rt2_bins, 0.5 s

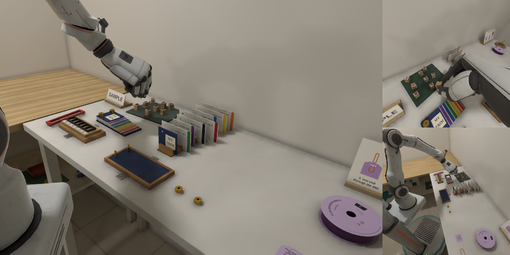R 606 -257 113, 39 -6 -92, -30 -95 -6, 0, tips 32 49 176, 30 83 180, 8 57 91, -14 53 84, -30 53 77. Base. Camera -332 -272 444, 88 -17 -44, -17 -98 4

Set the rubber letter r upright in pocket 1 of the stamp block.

0 118 151 128 162 123 64 255 128 128 128 128 128 128 128 128 128 128 128 128 128 128 128 128 128 128
